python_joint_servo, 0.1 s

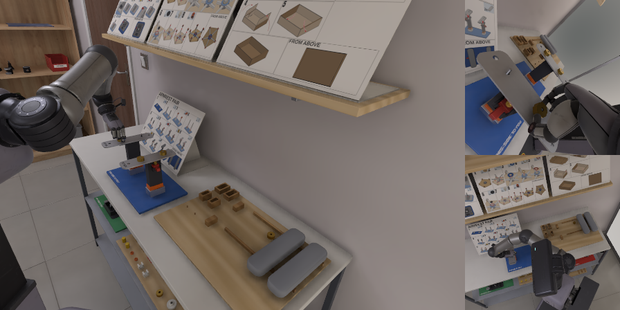R joints 114 2 34 73 134 90 -7, 482 -86 172, 0 0 -100, -64 -77 0, 11, tips 14 22 91, 14 55 92, 6 38 53, -9 36 47. Torso joints 820. Base. Camera -430 -633 655, 88 9 -47, 13 -99 5
arm.servo_j([1.990, 0.033, 0.601, 1.277, 2.331, 1.575, -0.119])
arm.gripper.move(0.011)
arm.move_thumb(0.014, 0.022, 0.091)
arm.move_index(0.014, 0.055, 0.092)
arm.move_middle(0.006, 0.038, 0.053)
arm.move_ring(-0.009, 0.036, 0.047)
torso.move(0.820)
base.move(0.000, 0.000, 0.000)

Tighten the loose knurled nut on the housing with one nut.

arm.servo_j([2.068, 0.034, 0.610, 1.469, 2.124, 1.456, -0.322])
arm.gripper.move(0.013)
arm.move_thumb(0.014, 0.020, 0.091)
arm.move_index(0.014, 0.056, 0.092)
arm.move_ring(-0.009, 0.036, 0.046)
